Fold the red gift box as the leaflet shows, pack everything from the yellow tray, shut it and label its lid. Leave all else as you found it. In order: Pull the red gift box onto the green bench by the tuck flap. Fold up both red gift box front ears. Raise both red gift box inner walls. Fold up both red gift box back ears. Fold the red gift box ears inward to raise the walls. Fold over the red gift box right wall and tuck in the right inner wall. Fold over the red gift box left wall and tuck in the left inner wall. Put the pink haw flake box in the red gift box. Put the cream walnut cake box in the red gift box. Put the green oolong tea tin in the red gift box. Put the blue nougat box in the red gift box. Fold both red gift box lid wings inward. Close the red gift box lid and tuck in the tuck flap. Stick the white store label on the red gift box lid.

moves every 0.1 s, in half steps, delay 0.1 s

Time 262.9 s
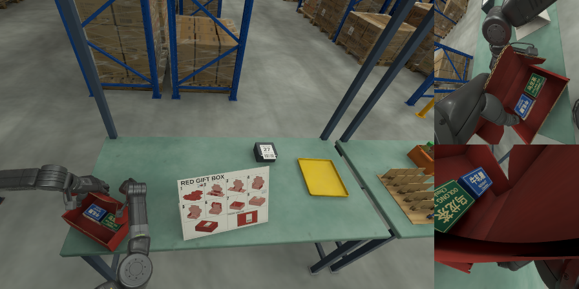C545 R417731390516594530412500547050t515515624i521580626m504579625r488580622l473582609e452677292 L389696362471596496427476436085t515495626i520391623m504398626r488400622l473401605e307657345

Li500504502
Li500504502
hold
Li500505502
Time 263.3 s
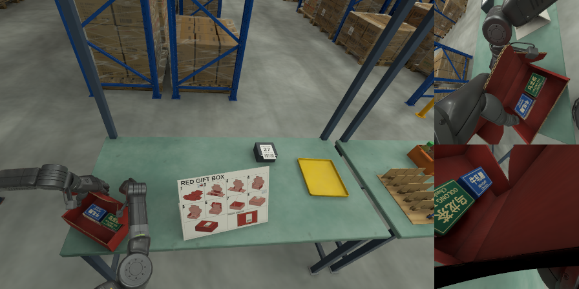C545 R417731390516594530412500547050t515515624i521580626m504579625r488580622l473582609e452677292 L389695362471596496427476436086t515496626i520393623m504398626r488400622l473401605e307657345

hold
L498506496
Li500505502
hold
Li501506502
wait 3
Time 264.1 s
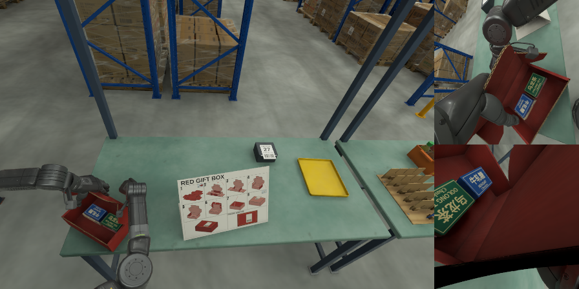C545 R417731390516594530412500547050t515515624i521580626m504579625r488580622l473582609e452677292 L389695362471596496427476436085t515496626i520394624m504398626r488400622l473401605e307657345

Lt499499500
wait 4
Li500504501
hold
hold
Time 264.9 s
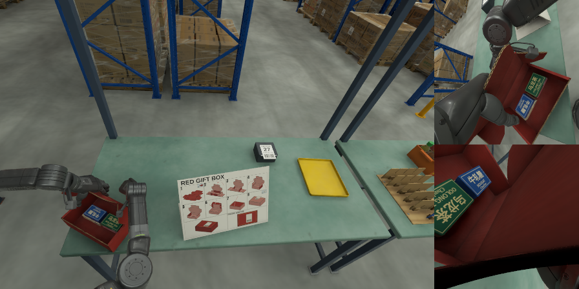C545 R417731390516594530412500547050t515515624i521580626m504579625r488580622l473582609e452677292 L389695362472596496428476435084t515496626i520395624m504398626r488400622l473401605e307657345

hold
Li500503501
Li500502501
hold
Li501502500
Lt500499500
hold
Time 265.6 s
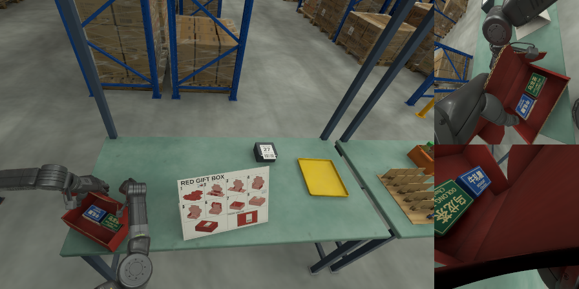C545 R417731390516594530412500547050t515515624i521580626m504579625r488580622l473582609e452677292 L389696362471596496428476435084t515495626i520394624m504398626r488400622l473401605e307657345

hold
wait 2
Li501503502
Lt498500501
hold
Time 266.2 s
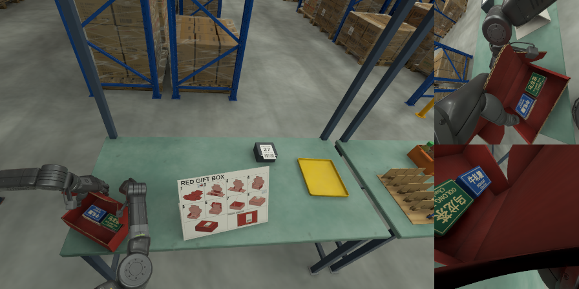C545 R417731390516594530412500547050t515515624i521580626m504579625r488580622l473582609e452677292 L389695362471596496428476435084t516495626i520394624m504398626r488400622l473401605e307657345

Lt498499500
hold
hold
Lt499499500
Li500504501
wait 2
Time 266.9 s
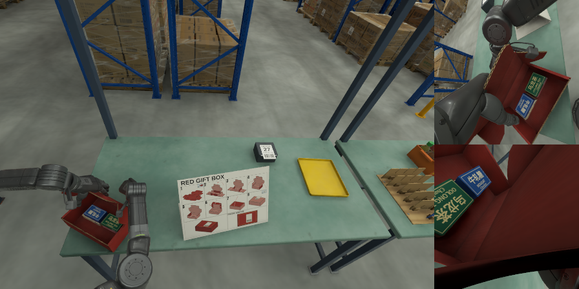C545 R417731390516594530412500547050t515515624i521580626m504579625r488580622l473582609e452677292 L389695362471596496428476435085t515495626i520394624m504398626r488400622l473401605e307657345

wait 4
Li501504501
hold
Li501505501
Li501507502
Lt500499500i501508502
Li500510503
Li500511503
Li500513503
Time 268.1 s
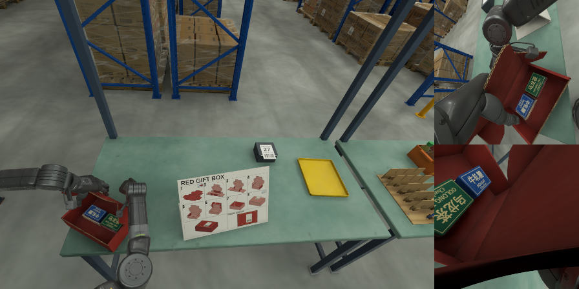C545 R417731390516594530412500547050t515515624i521580626m504579625r488580622l473582609e452677292 L389695362471596496428476435084t515495626i520396624m504398626r488400622l473401605e307657345

hold
hold
Li501512503
hold
Lt499500500
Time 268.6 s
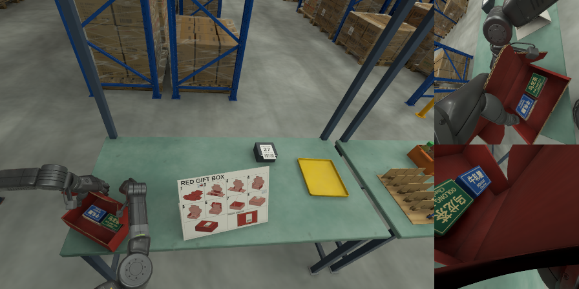C545 R417731390516594530412500547050t515515624i521580626m504579625r488580622l473582609e452677292 L389695362472596497428476435083t515495626i520397625m504398626r488400622l473401605e307657345

hold
hold
Lt498499500
hold
hold
hold
hold
Lt499499500
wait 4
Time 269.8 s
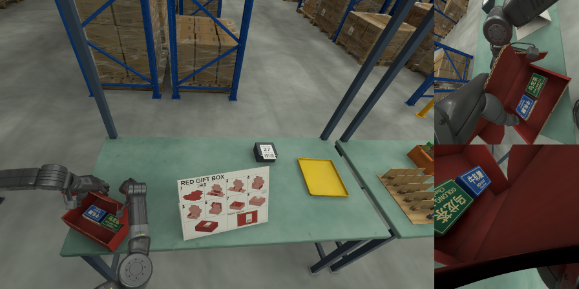C545 R417731390516594530412500547050t515515624i521580626m504579625r488580622l473582609e452677292 L389695362472596497428476435083t515495626i520398625m504398626r488400622l473401605e307657345

hold
Li500511502
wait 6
Lt500499500
hold
hold
hold
hold
hold
Li501511503
Lt499499500
hold
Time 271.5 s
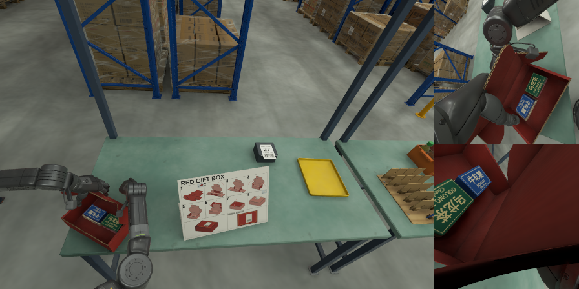C545 R417731390516594530412500547050t515515624i521580626m504579625r488580622l473582609e452677292 L389695362472596497428476435083t515495626i520398625m504398626r488400622l473401605e307657345

hold
Lt498500500
hold
hold
Lt499499500
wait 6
Li500511502
hold
hold
hold
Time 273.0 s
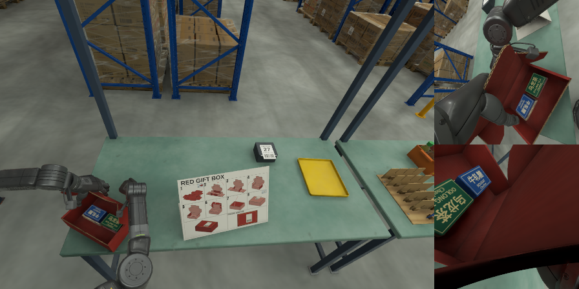C545 R417731390516594530412500547050t515515624i521580626m504579625r488580622l473582609e452677292 L389695362472596497427476435083t515495626i520398625m504398626r488400622l473401605e307657345

hold
hold
hold
hold
hold
hold
hold
hold
hold
hold
hold
Li501511502
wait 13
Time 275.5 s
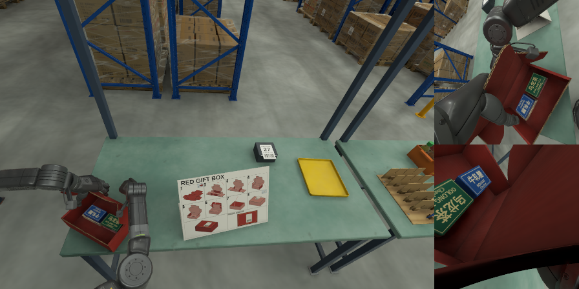C545 R417731390516594530412500547050t515515624i521580626m504579625r488580622l473582609e452677292 L389695362472596497428476435083t515495626i520398625m504398626r488400622l473401605e307657345

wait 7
Lt500499501
R500496498
R508470483 Lt500499500
R521440466
R548440455504500498500
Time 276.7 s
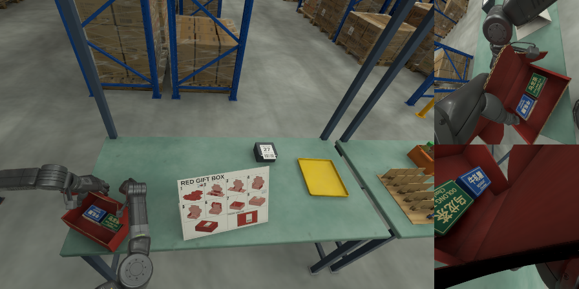C545 R417729389516594530412500547050t515515624i521580626m504579625r488580622l473582609e453677291 L389695362472596497428476435083t515496627i520398625m504398626r488400622l473401605e307657345

R576466450508498497500e557484442
R591484447510496497500 L500506502510502499500t499499500e496498500
R593486443510496497500 L505504512521502492500
R586484435508496497500 L508506515531500487500i500509502
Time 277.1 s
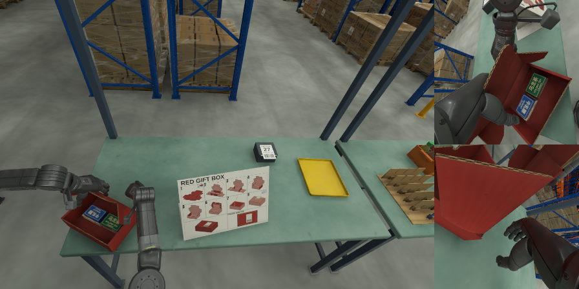C545 R431721380517592534411499546050t515515624i521580626m504579625r488580622l473582609e465673280 L389695362473596499427479435081t516495626i520400625m504398626r488400622l473401605e307657345

R579482428506498497500t500501500i500499500m500499500r500499500l500499500 L508508517533500487500t498499500i500507502
R567478421506498497500 L506508516533500489500i500498500
R556478414506498497500t500502500i500498500m500498500l500498500 L506508518533500489500i500488498
R529482411510496495500t500504500m500499500r500498500 L506508518535500487500i500486497
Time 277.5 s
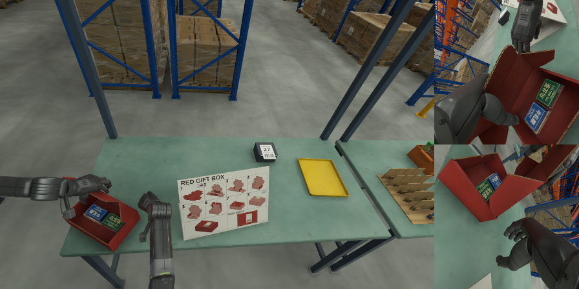C545 R448717366518590540410498544049t515515624i521579626m504579625r488579622l473582609e475672262 L392696367483596520426501433077t515495626i520409628m504398626r488400622l473401605e303658346

R502488413515494492500t500501500r500499500 L506506518535500487500i500490497e488510501
R468494419523492490500 L504506516535500487500e490510501
R443500429529490487500 L504506516535500487500
R425506435531488487500 L504508518535500487500
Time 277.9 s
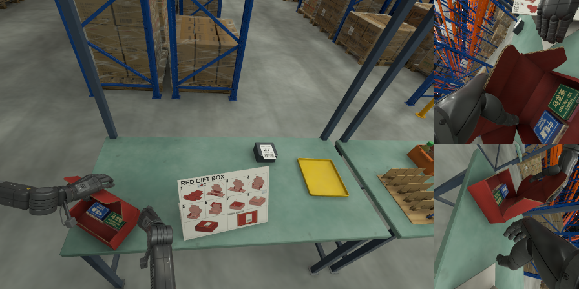C545 R450714348521584550409498541046t515517624i521578626m504578625r488578622l473580609e480668242 L394695371493591542427524435082t514495626i520398625m504398626r488400622l473401605e300660346

R420510440531488487500 L504510520535500487500t500496501i500499500m500504500r500504500l500501501
R420510444529488489500 L506512520533500487500t500497501i500498500m500503500r500503500
R427508451527490489500 L506512522529500489500
R429506457525490489500 L506510522529500489500t500511499i501501500m500501500r500499500l499499500
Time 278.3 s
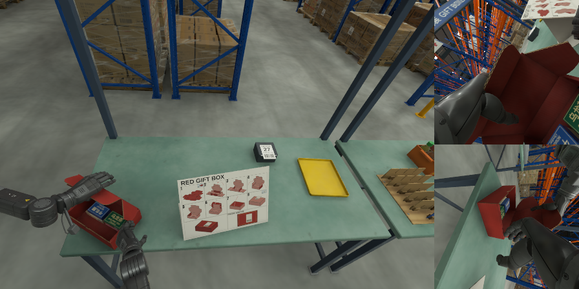C545 R435715336523568569406499533046t515517624i521578626m504578625r488578622l473580609e481666229 L395695374502579561431545443079t515493627i520398626m504400626r488403622l473402605e299665346

R431502469525490489500 L506508522531500487500t500513498i501502500m500501499e504522496
R440500482523490492500e491538491 L504506518531500487500t500511498i500505500m500503500r500503500l500503501e504520496
R463498494 L501500510t500506499i500505499m500504500l500504502
R488498501 L496494500506500499500m500508500r500507500l500505502
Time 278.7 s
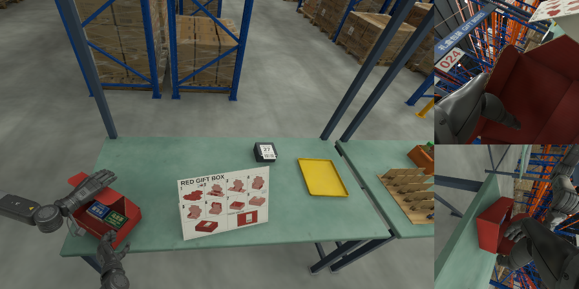C545 R422716329522553582403500526046t515517624i521578626m504578625r488578622l473580609e480670225 L397694378508566575436561454087t515505625i521405627m504402625r488403622l472403606e299668345

L493488493498500502500i500502498m500510500r500504500l500505502
L491486489494500505500i500505499m500511500r500507500l500509502
L491486489491500507500i500509499m500510500r500510500l500507501
R498500500 L491488487491500507500i500510499m500505499r500511500l500504500
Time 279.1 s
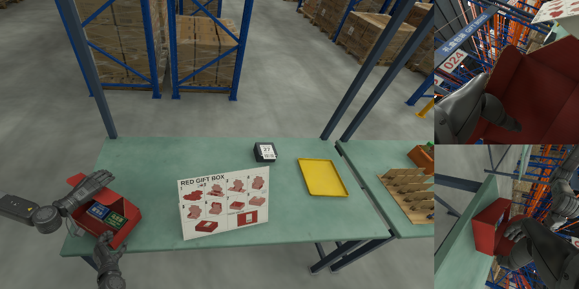C545 R420715329522552583403500525046t515517624i521578626m504578625r488578622l473580609e480671224 L397692377508566575436560453082t516509624i521410626m504413626r488409622l473411609e299667345

L490494485490500505500i500509500m500505500r500505500l500503500
L490496485492500505500m500505500r500505500l500504500
L491498487t499493501i500501500m500501500r500504500l500505500
L490498483500500500500t499483503i500504500m500501500
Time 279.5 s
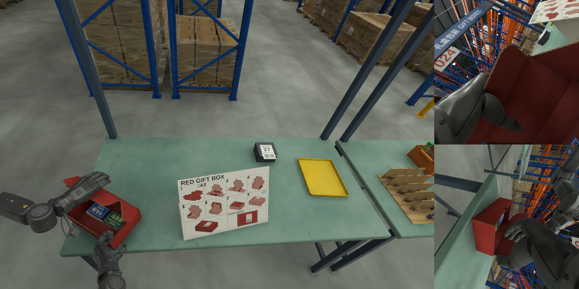C545 R420716329522552583403500525046t515517624i521578626m504578625r488578622l473580609e480672224 L395691374505572570433554449073t516509624i521421625m504421625r488419622l473418610e298665346

L488496477504500498500t500473503i500509499m500503499
L485494471506500497500t501471501i500512498m500506498l500501500e496498500
L481490466508500497500e496496500
L481488466508500497500t500488499i500503499
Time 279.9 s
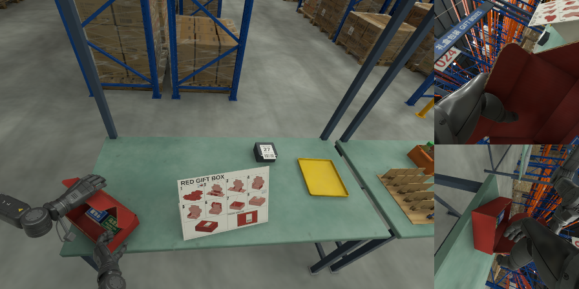C545 R420716329522552583403500525046t515517624i521578626m504578625r488578622l473580609e480672225 L393691370505571570434555450043t516485627i521430624m504424624r488423622l473421609e297666346

L488490477t498524498i500488502m500495502r500504500l500504500
L495494490t498504497i500491502m500498502r500502500l500501500
Lt498503496i500492501m500497501r500499500l500498500
Lt499493497
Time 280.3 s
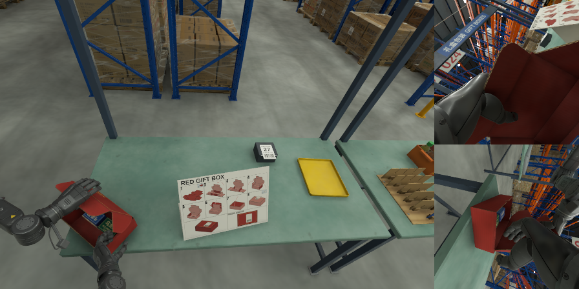C545 R420716329522552583403500525046t515517624i521578626m504578625r488578622l473580609e479672224 L391689366506568573434558451052t515491626i521425625m504423625r488425622l473424609e297666346

Lt500498500m500499500
hold
L498500500
R500500500 L496502500
hold
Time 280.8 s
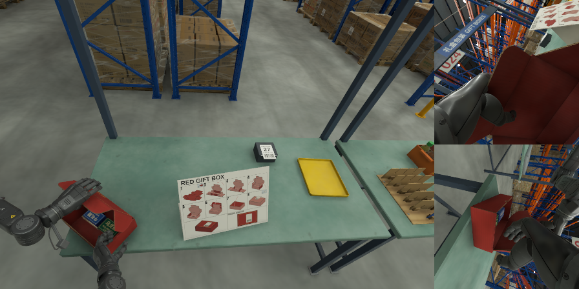C545 R420716329522552583403500525046t515517624i521578626m504578625r488578622l473580609e479672224 L391689366506568573434558452046t514483624i521423625m504422625r488423622l473420609e297665346

hold
L496500502
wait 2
L483488494504510504500
L462474484511522511500
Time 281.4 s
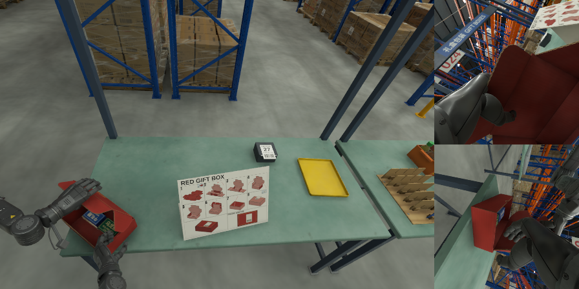C545 R421716329522552583403500525046t515517624i521578626m504578625r488578622l473580609e479671224 L391689366506568573434557452046t514483624i521423625m504422625r488423622l473420609e296666346

L448464479514530517500
R496496500 L443460475516532517500e415452496
L445458475516534517500e409446491
L447460475514534517500
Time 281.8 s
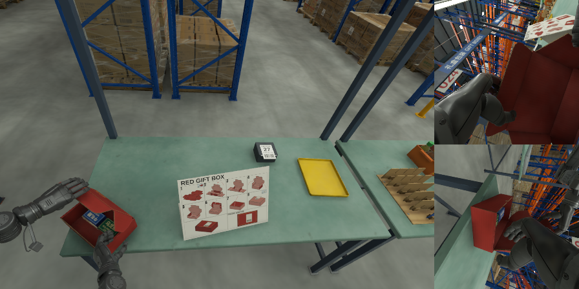C545 R420716329522552583403500525046t515517624i521578626m504578625r488578622l473580609e479671225 L381682361515562577420553473046t514483624i521423625m504422625r488423622l473420609e282659346

L447462477514532517500
L447460477514532517500
L446466481514532517500
L444472485514534517500
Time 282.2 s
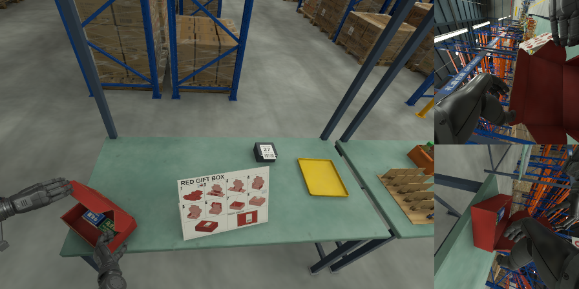C545 R420716329522552583403500525046t515517624i521578626m504578625r488578622l473580609e480671224 L371674357526556578410544498046t514483624i521423625m504422625r488423622l473420609e263649341

L436494498512530515500
L425518513509524513500
L420548528509520511500
L425572534509520511500
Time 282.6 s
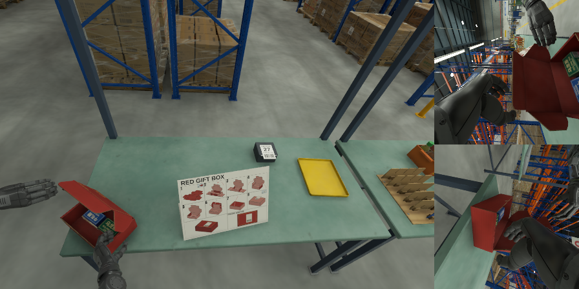C545 R420716329522552583403500525046t515517624i521578626m504578625r488578622l473580609e480671224 L358675357535553577408534519046t514483624i521423625m504422625r488423622l473420609e243646329

L435590535509524513500
L445600530511526513500
L452602527511528513500
L454604525512528515500
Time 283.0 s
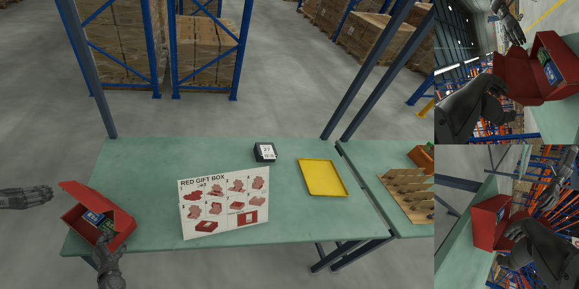C545 R420716329522552583403500525046t515517624i521578626m504578625r488578622l473580609e480671224 L345693363544550574410523537046t514483624i521423625m504422625r488423622l473420609e231653318

L467594527512528517500
L487580529512530517500
L521548534514532517500
L554514535514532519500
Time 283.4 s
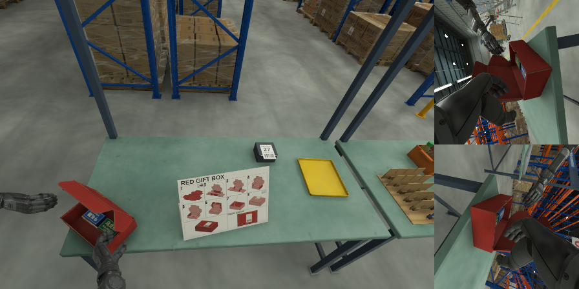C545 R420716329522552583403500525046t515517624i521578626m504578625r488578622l473580609e480672224 L340711369553549569418509557046t515483624i521423625m504422625r488423622l473420609e231657318

L553494527509524513500e557472553
L527494513505510508500
hold
hold
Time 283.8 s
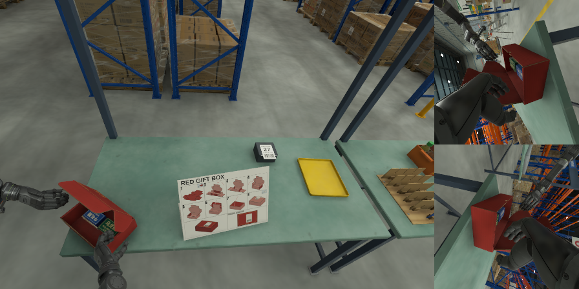C545 R421716329522552583403500525046t515517624i521578626m504578625r488578622l473580609e480672224 L349712373558550564426499568046t515483624i521423625m504422625r488423622l473420609e241653328

hold
hold
hold
L502498500
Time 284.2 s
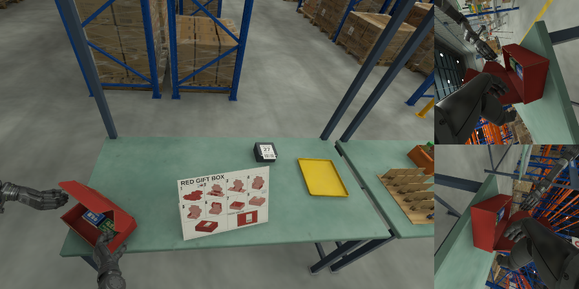C545 R420716329522552583403500525046t515517624i521578626m504578625r488578622l473580609e480672224 L348712373558550564426499568046t515483624i521423625m504422625r488423622l473420609e241653328

L502498500
hold
hold
R492488519502506500500 L519496504
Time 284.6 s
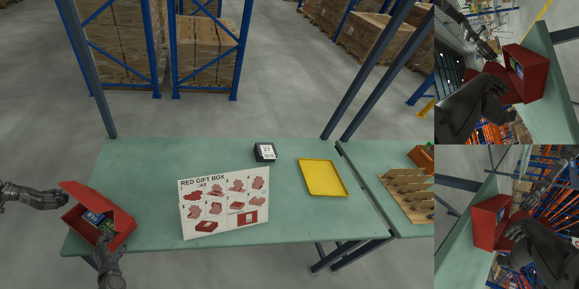C545 R420716329522552583403500525046t515517624i521578626m504578625r488578622l473580609e480672224 L349712373558550564426499568046t515483624i521423625m504422625r488423622l473420609e241653328

R484476540502512498500 L537492510
R479470552502514498500 L548490515
R481472550502514500500t500502500i500497500m500497500r500497500l500496500 L546490514t500497500i500502500m500503500r500503500l500502500
R479480534502512500500t500503500m500499500r500496500 L534492503500498498500t501496500i500501500m500501500l500503500
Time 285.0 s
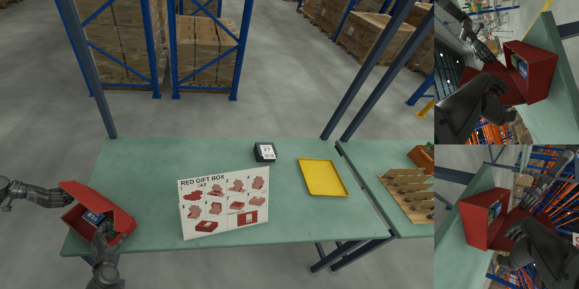C545 R417711337528551581406500533046t515517624i521577626m504577625r488578622l473580609e478678231 L356710375558550564426499568046t515483624i521423625m504423625r488423622l473420609e246652332

R478488518502512500500t500511498i500494499m500497499r500494500l500494500 L523492490500494498500t501489499i500505500m500503500r500505500l500505500
R477490510502512500500t500504500i500495500m500496500r500496500 L516492482500490500500t500496500m500504500r500505500l500503500
R479490508500512500500t500498500i500495500m500496500r500495500l500494500 L517488484500488500500t500502500i500504500m500505500r500506500l500504500
R483486512500512500500i500496501m500496501r500495500l500495500 L519486488500488500500i500504500m500505500r500505500l500504500
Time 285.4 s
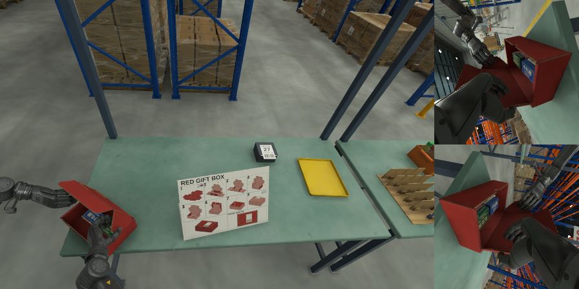C545 R414709341535550579409500541035t515522624i521571625m504573625r488572622l473574609e475687240 L361709374555550567423500564035t515477624i521427625m504427625r488429622l473425609e250651334

R485486514500512500500i500493500m500494500r500493500l500493500 L519488492500488500500i500507500m500507500r500506500l500507500
R489490509502510500500m500489500 L513490493502490500500i500511500m500511500r500506500l500510500
R492492503502508498500i500493500m500495500r500495500l500495500 L507492493502492498500t500493500i500500499m500499500r500501500l500503500
R494494501502506498500i500494500m500495500r500495500l500496500 L503494494502492498500t501484498i500501499m500498499
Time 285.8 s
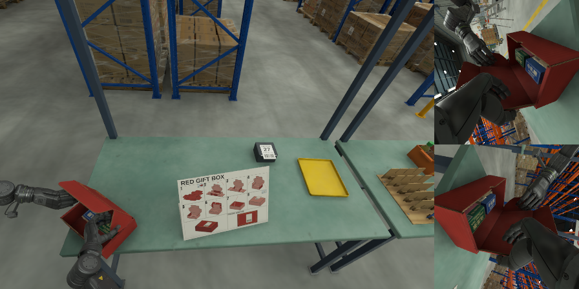C545 R411707343542550576412500548033t516516624i521564626m504564625r488565622l473566609e472692246 L364707373550549571418499557031t515482624i521436625m504436625r488436622l472434610e253649336

R494496501502506498500i500494500m500495500r500495500l500496500 L502496496502494498500t502474494i500504498m500499498
R494500497502504500500i500493500r500495500l499496500 L499500494502496500500t502474492i500509497m500504498
R496506496502502500500i500494500m500495500r500495500l499496500 L497504494502498500500t501479492i500510497m500507498r500500499
R500514504506498497500i500493500m500495500r500495500l500496500 L498514498506498497500t501486495i500509498m500508499r500506499l500506500
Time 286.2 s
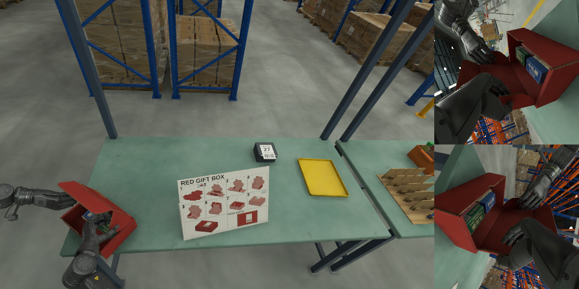C545 R411707343545549575414500551027t515516624i521556626m504559625r488559622l472561609e470695248 L364707372547548574416500554005t517459620i521441622m504436623r488434622l472432609e252650336

R506522516509494493500m500495500r500495500l500495500 L498522504509496493500
R513528527511492493500m500495500r500495500l500495500 L501530514511492493500t502491497i500509498m500505500r500506500l500506500
R518530536513490493500t500507500i500496499m500499500r500494500l500494500 L505534526513488493500t502490496i499510497m500504500r500505500l500504500
R522532544513488493500t501516498i499493497m500499498r500494500l500493500 L509538533513488493500t502489496i499511497l500504500
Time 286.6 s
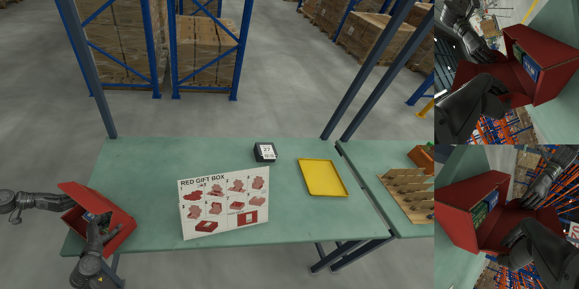C545 R412711347543542580412500548021t515516624i521551626m504553626r488553622l472555609e469697246 L364711374546541579414500551000t516456619i521443623m504443623r488441621l472439610e251659335

R525534548513488493500t502526495i499488495m500497497 L509542533511488493500t503487495i499511497m500504499r500504500l500504500
R523534548514490495500t503531491i499487494m500494497 L509542533512490495500t504485494m500505498
R518534542512490497500 L509542529512490495500t505483493i500511496m500505499r500503500l500503500
R509526527506494497500t505524493i499490495m500494499 L506532520508494497500i500512495
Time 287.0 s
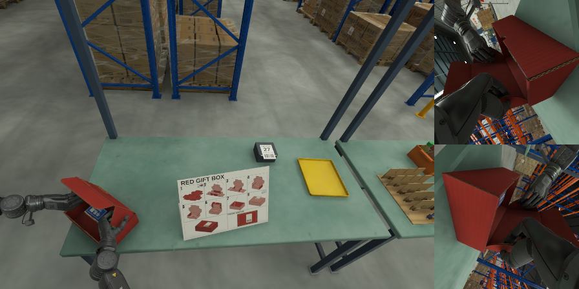C545 R417717357539531587409500541000t511530622i519542622m504549622r488548622l472549609e468698245 L366716380542531585410500544000t514457620i520444624m504445623r488445621l472443610e252674333

Rt508522493i500488494m500495499r500496498 L501522510t506482492r500502500
Rt509523493i500487493m500495499 Li500513495r500503499l500502500
R499510506498500502500t509523492 Lt507481492m501505498
Rr501496498
R501510506t510524492
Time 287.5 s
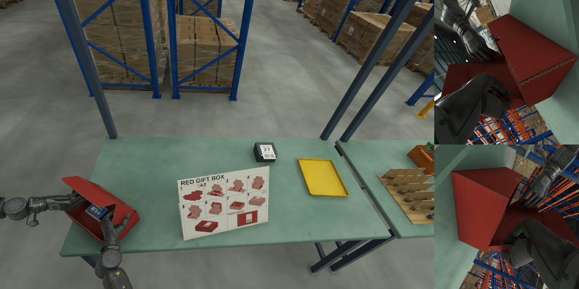C545 R417718358538528588408500539000t510531623i521542622m504545623r487547621l472549609e467700245 L366718381541528587410500543000t514457621i521444624m504445624r487446622l472446610e253680332

R499506506t505513497i499494497m500499499r501498499 L501510506t504490496i500507498m500502499r500501500
R498500502500500500500t499500500i500501500m501500500r500501500 L500502504500500500500t500500499i499500500m499500500r501500500
R500498500t500499500m500501500l500501500 L496498504t500501500i500499500m500499500r500499500l500499500
R504498498i500501500m500502500r500502500l500502500 L491498507t500501500i500499500m500498500r500498500l500498500
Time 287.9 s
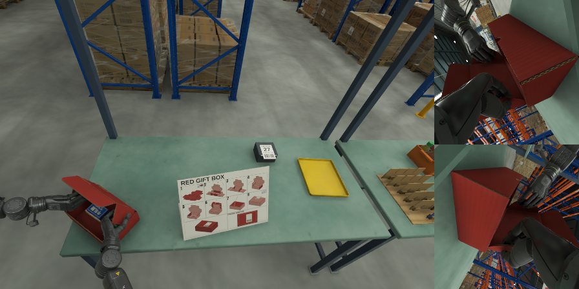C545 R417718358538528588408500539000t509529623i521543623m504545623r487547621l472549609e467700245 L366718381541528587410500543000t514459621i520444625m504445624r488446622l472446610e253680332

R506496495 L485498510t500499500m500499500r500499500l500499500
R509496493t501499500i500501501m500502500r500502500l500502500 L481498512t500499500i500499500m500499500r500499500l500498500
R511496491498500500500t502494500i501512502m499510501r500508500l499508500 L481496512498504502500t500505500i500494500m500494500r500495500l500494500
R511494493494500503500t504488501i500519501m499520502r500522500l499516500 L483494510496508504500t501514501i500487501m500487501r499483499l500481500
